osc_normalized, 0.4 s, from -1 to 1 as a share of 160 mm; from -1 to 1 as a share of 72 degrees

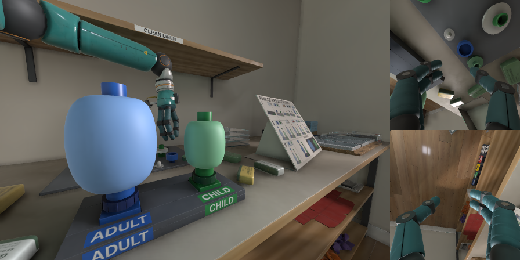R 431 -336 127, 0 0 -100, 55 84 0, 56, tips 0 -37 146, 12 36 147, -12 36 147. L 590 216 118, 1 -15 -99, 100 7 0, 52, tips 0 37 145, 12 -32 146, -12 -32 146. Base. Camera 181 24 182, 96 26 -11, 26 -97 0

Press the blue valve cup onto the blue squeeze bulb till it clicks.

[0.000, 0.000, 0.000, 0.000, 0.000, 0.000, 0.10, 0.000, 0.000, 0.000, 0.000, 0.000, 0.000, 0.000, 0.000, 0.000, 0.147, 0.067, -0.145, 0.110, 0.017, 0.118, 0.05, 0.000, -0.005, -0.002, 0.000, -0.009, 0.001, 0.000, -0.009, 0.001, 0.000, 0.000, 0.000]
